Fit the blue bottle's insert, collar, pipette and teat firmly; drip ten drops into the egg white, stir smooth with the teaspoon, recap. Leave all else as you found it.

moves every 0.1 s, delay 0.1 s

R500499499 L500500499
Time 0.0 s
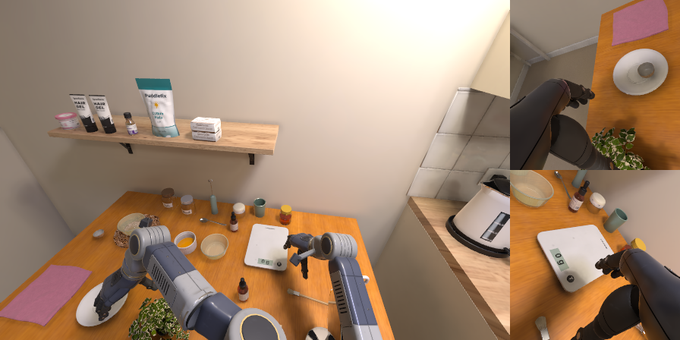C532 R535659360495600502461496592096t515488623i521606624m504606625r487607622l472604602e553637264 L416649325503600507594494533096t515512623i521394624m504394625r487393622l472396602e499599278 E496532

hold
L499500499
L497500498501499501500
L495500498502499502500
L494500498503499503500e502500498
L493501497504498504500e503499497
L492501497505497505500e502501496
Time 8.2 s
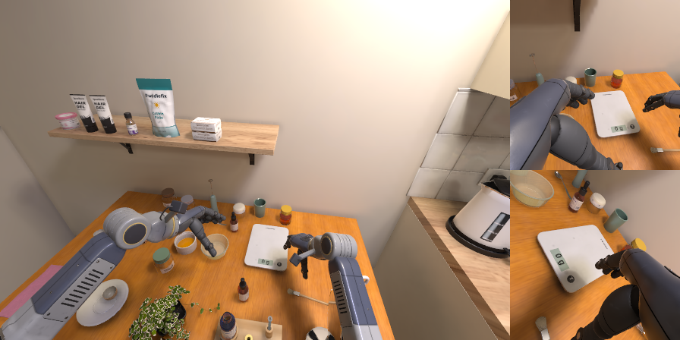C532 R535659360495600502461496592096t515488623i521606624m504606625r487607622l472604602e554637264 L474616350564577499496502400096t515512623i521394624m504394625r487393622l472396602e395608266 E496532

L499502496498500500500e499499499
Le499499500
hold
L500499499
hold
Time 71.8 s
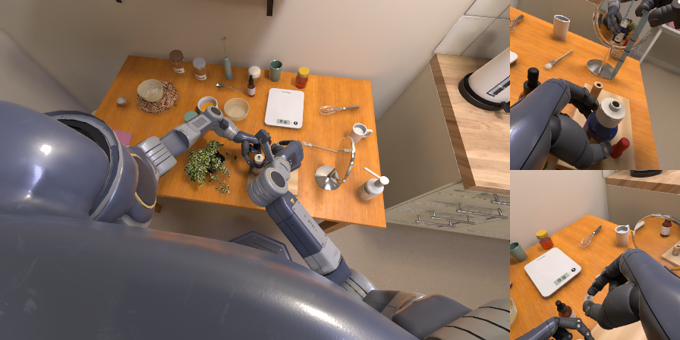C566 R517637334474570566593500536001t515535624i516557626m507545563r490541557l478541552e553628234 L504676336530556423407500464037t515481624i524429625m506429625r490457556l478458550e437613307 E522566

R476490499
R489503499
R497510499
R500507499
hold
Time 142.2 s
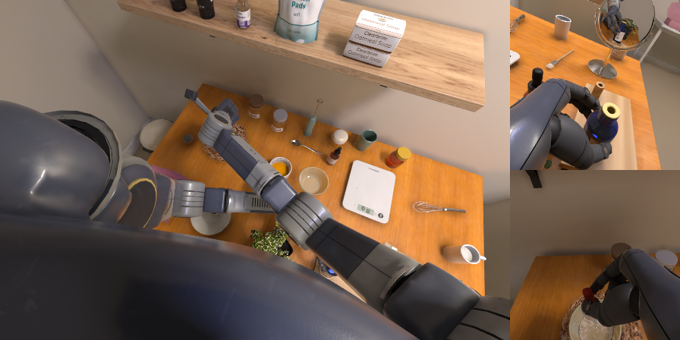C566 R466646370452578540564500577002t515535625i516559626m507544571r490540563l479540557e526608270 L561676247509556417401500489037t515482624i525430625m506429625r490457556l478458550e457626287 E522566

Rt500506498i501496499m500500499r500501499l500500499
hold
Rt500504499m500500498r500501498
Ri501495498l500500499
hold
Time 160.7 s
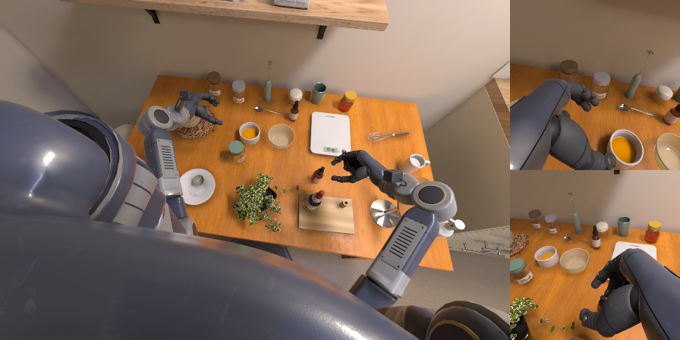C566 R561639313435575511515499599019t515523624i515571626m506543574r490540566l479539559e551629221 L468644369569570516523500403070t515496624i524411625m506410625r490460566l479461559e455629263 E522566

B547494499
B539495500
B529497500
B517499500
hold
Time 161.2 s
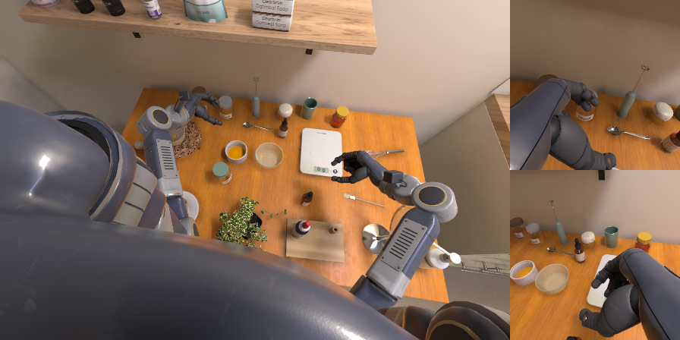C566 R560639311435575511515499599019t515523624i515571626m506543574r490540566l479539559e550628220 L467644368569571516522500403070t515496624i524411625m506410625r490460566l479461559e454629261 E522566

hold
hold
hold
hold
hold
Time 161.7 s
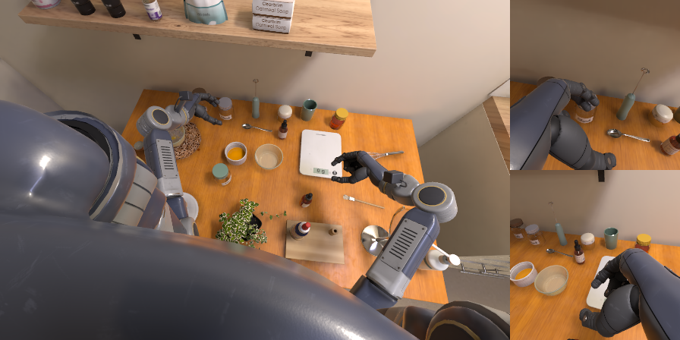C566 R561639312435575511515498599019t515523624i515571626m506543574r490540566l479539559e551629222 L468643369569570516523500403070t515496624i524411625m506410625r490460566l479461559e455629263 E522566

hold
hold
hold
hold
hold
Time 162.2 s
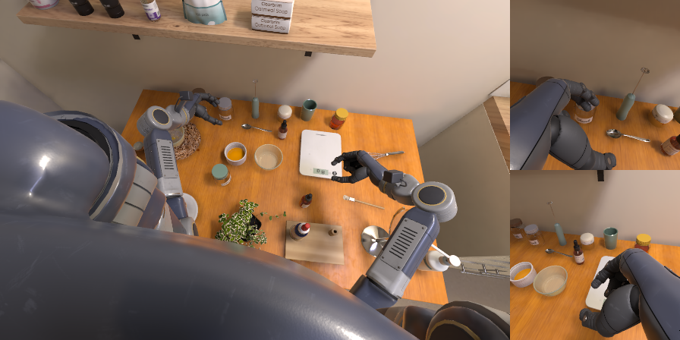C566 R560639312435575511515499599019t515523624i515571626m506543574r490540566l479539559e551629221 L468643369569571516522500403070t515496624i524411625m506410625r490460566l479461559e455629262 E522566

Lt500503500i498496500m499511497
Lt500509500i495490500m499527486
Lt500514499i493487499m499542465
Lt501513498i494488498m500532459
Lm501517468
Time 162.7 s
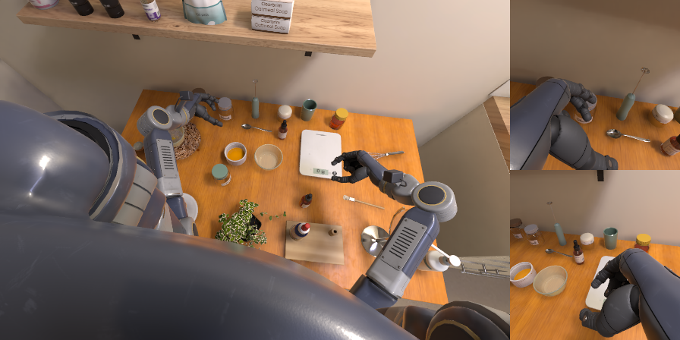C566 R560639312435575511515499599019t515523624i515571626m506543574r490540566l479539559e551629221 L468644369569571516522500403069t515504624i519401625m505439610r490460566l479461559e455629262 E522566

Lt500504499m501505486
Lm501502493
Lm500501495
Lm500500496
L500500499t500491502i499508502
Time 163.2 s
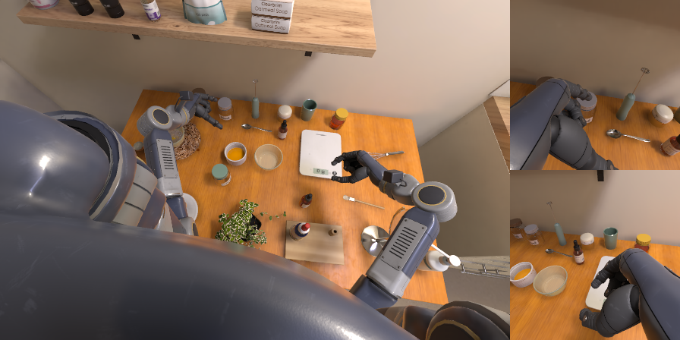C566 R560639312435575511515499599019t515523624i515571626m506543574r490540566l479539559e551629221 L468644369569571516522500403072t515513623i516394624m506457576r490460566l479461559e455629262 E522566

L504503500500501502500t500484502i499517500
L509506502500502504500t500484499i499517497
L513510504500503506500t500488495i500513492
L516513505500504508500t500490489i501512484
L520516506500504509500t501489484i502511486
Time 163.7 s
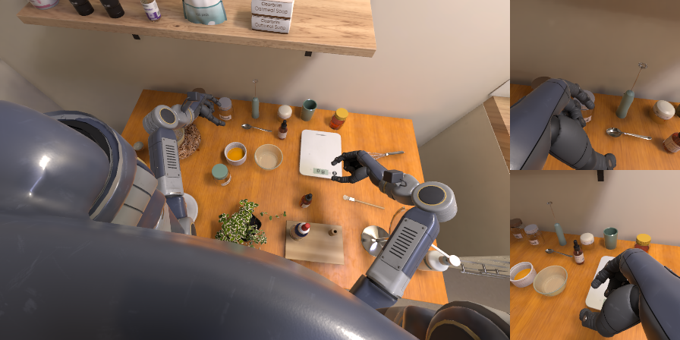C566 R560639312435575511515499599019t515523624i515571626m506543574r490540566l479539559e551629221 L471647370565574514520501402045t515495623i515414621m506456574r490460566l479461559e453629263 E522566

L523518507500505511500t501490487i501510491e488499509
L526520508500506512500t501488492i501509498e484498514
L528521509500506513500t501490497i501510500e479497519
L528523509500506513500t501489499i500505500e479495525
L528523509500506513500t501494500i500502500
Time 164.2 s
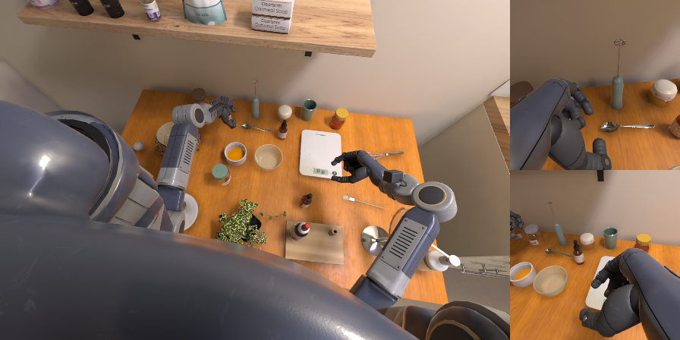C566 R560639312435575511515499599019t515523624i515571626m506543574r490540566l479539559e551629221 L484658375549587507508503400019t516478607i517431608m506457574r490460566l479461559e444628269 E522566

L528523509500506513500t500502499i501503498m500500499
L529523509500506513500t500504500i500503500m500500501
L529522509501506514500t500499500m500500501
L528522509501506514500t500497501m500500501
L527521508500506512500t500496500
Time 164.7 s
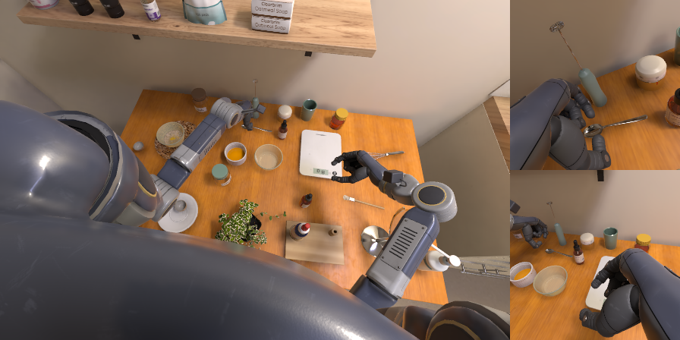C566 R560639312435575511515499599019t515523624i515571626m506543574r490540566l479539559e551629221 L499672380525597502495503400014t517475606i518435608m506457574r490460566l479461559e439623288 E522566

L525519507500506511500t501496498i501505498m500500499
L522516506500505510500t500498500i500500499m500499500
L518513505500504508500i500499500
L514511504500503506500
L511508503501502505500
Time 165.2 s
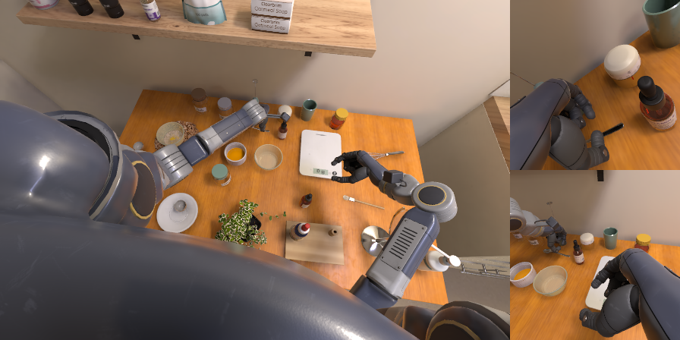C566 R560639312435575511515499599019t515523624i515571626m506543574r490540566l479539559e550629220 L511683384505600500484500401009t517470606i518436607m506456574r490460566l479461559e447617305 E522566

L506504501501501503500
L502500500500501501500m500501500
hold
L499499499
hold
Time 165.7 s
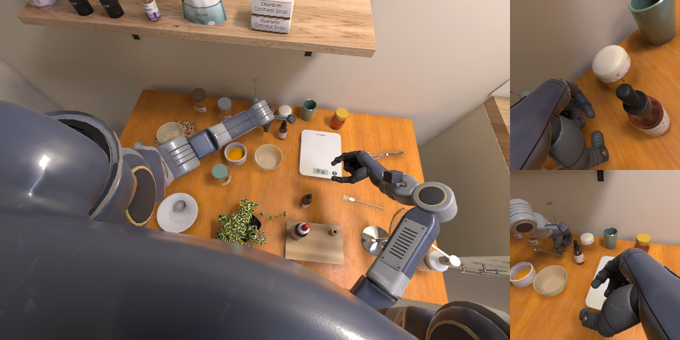C566 R560639312435575511515499599019t515523624i515571626m506543574r490540566l479539559e550629221 L514685386500600500482500402009t517470607i518435608m506457575r490460566l479461559e451615309 E522566

hold
L493499499
L484499499500499500500
L475500499500498500500e485503492
L471500499501498500500e483504490
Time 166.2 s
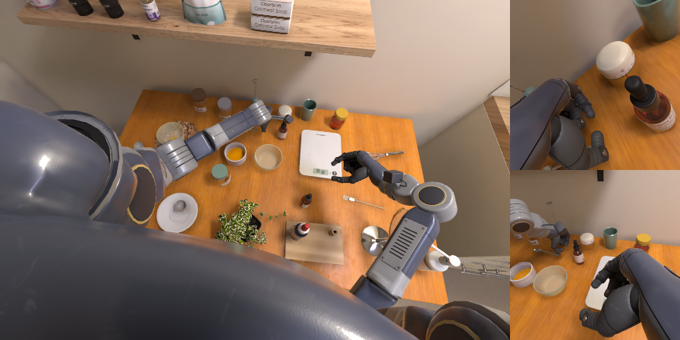C566 R560639312435575511515499599019t515523624i515571626m506543574r490540566l479539559e550629220 L511685386500600500483500402009t517470607i518435608m506457575r490460566l479461559e449616307 E522566

L474499500501498500500
L481499500
L490499500
hold
hold
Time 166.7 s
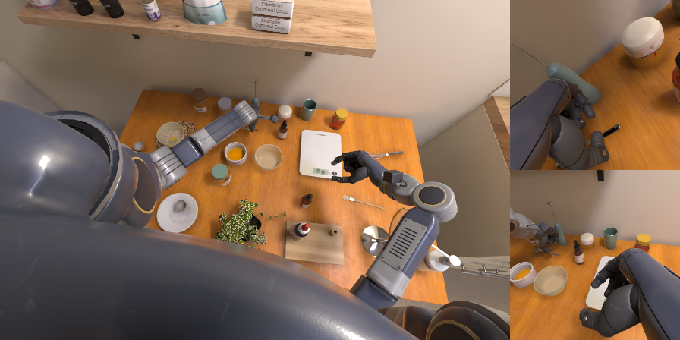C566 R560639312435575511515499599019t515523624i515571626m506543574r490540566l479539559e551629221 L499685386500600501485501401009t517470607i518435608m506457575r490460566l479461559e443618303 E522566

L500507498499499500500
L500515499
L500519499500499500500
L499519499500499500500
L499516499
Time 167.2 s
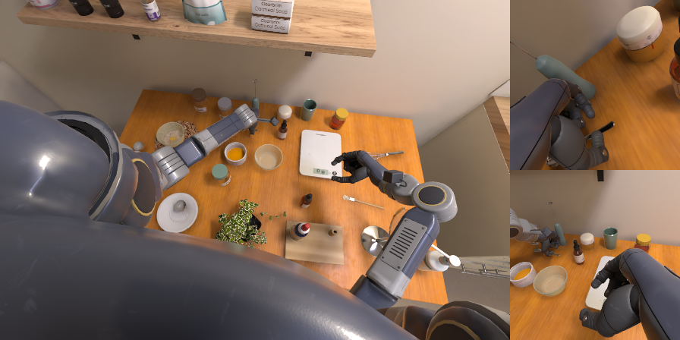C566 R560639312435575511515499599019t515523624i515571626m506543574r490540566l479539559e550629221 L499691386500600500486500401009t517470607i518435608m506457575r490460566l479461559e445618303 E522566

L500511499
L500505499
hold
hold
Lt501501500
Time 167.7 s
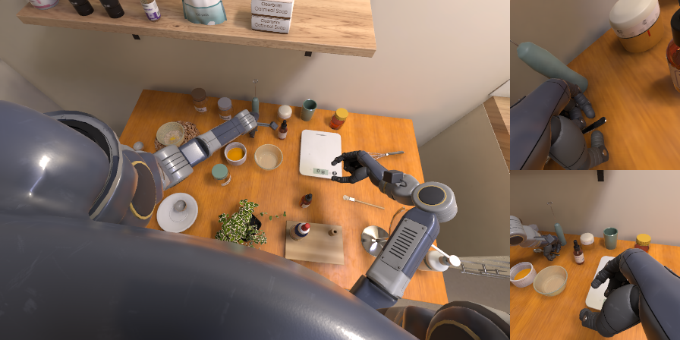C566 R560639312435575511515499599019t515523624i515571626m506543574r490540566l479539559e550629221 L499696386500600500487500401009t517470606i518436607m506457574r490460566l479461559e447618304 E522566

Lt500496500i500503501
Lt500495500i500504501
Li500504501
Li500505500
Li500505500
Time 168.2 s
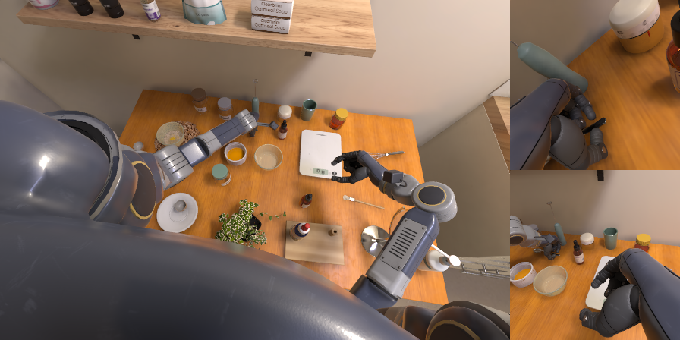C566 R560639312435575511515499599019t515523624i515571626m506543574r490540566l479539559e550629221 L499696386500600500487500401004t517466607i518439608m506457574r490460566l479461559e446618304 E522566

Lt500499500i500505500
Lt500498500i500505500
Lt500497500i500505500
Li500505500
Lt500500499i500501499
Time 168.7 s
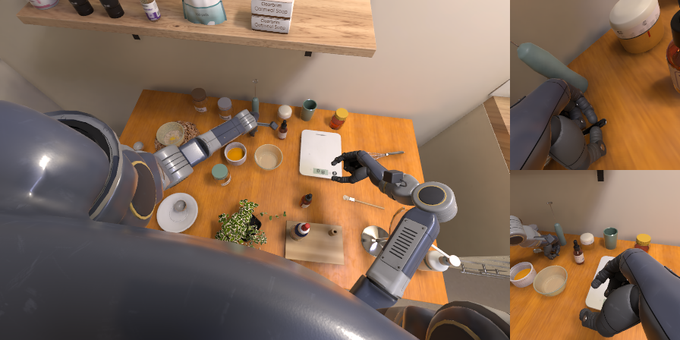C566 R560639312435575511515499599019t515523624i515571626m506543574r490540566l479539559e550629221 L499696386500600500487500401000t517464607i519444608m506457574r490460566l479461559e446618304 E522566

Lt501497497i501503497m500500498r500500498l500499499
Lt501496497i501504497m500500497r500500497l501500497
Lm500500497l501499497
Lm500500497r500500497
Lm500500497r500500497l501499498
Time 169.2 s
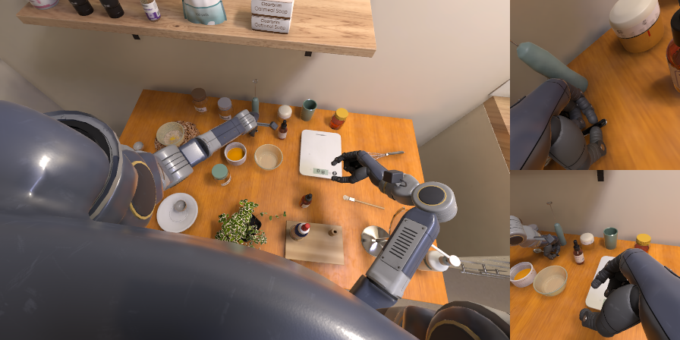C566 R560639312435575511515499599019t515523624i515571626m506543574r490540566l479539559e550629221 L499696386500600500487500401000t517465606i519445607m506457572r490460563l479461557e447618304 E522566

Lm500500497l500500498
Lm500500497r500500497l500500498
L499500499500500499500
L499496499500500496500t501495498m500500497r500499497l500499498
L499492499499499493500
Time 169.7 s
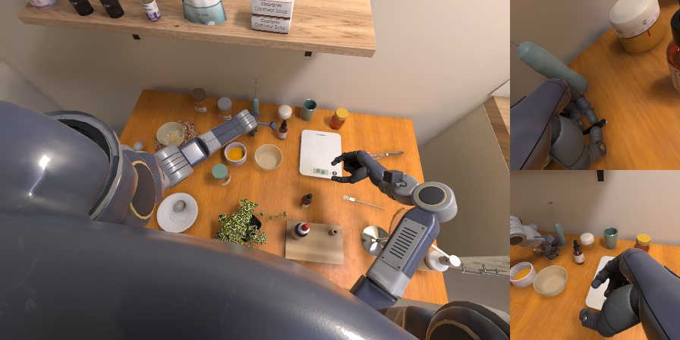C566 R560639312435575511515499599019t515523624i515571626m506543574r490540566l479539559e550629221 L499696386501600500487500401000t517465606i519445607m506457567r490460559l479460554e446618304 E522566

L499487499498499488500m500500497l500499498
L498483499498500484500m500499498r500499499
L497481500498500482500i500504499m500499498l500499499e481499493
L497479500498500482500m500499499r499499499
L496475500499500486500i501503499m500499499r499499499
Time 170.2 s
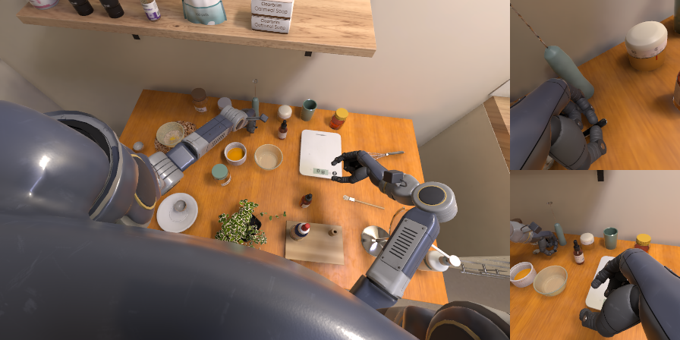C566 R560639312435575511515499599019t515523624i515571626m506543574r490540566l479539559e550629221 L499689386525597496487499401000t518464606i519446607m506456564r490459557l478459552e439619299 E522566

L497473500499500490500t500496498m500500501r499499500
L498473499499501493500
L498473500499501494500m500500502r500500501l501501501
L497473499499500493500
L495474499499499493500e491498497
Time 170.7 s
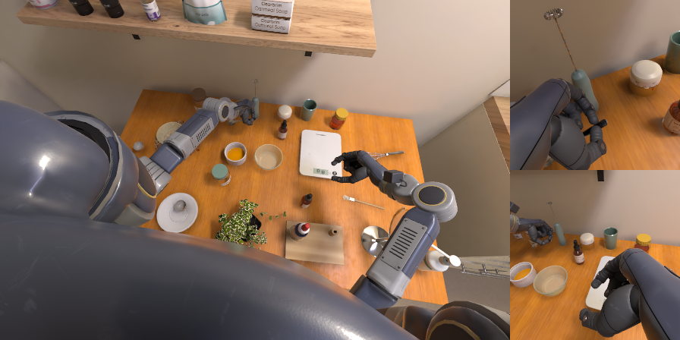C566 R560639312435575511515499599019t515523624i515571626m506543574r490540566l479539559e551629221 L499674386543590494487500401000t518464607i520446607m506456564r490458557l478458551e433618296 E522566

L489478498499498493500
L481482497500497492500
L472487494501495491500
L464490493501493491500
L458490492501492490500
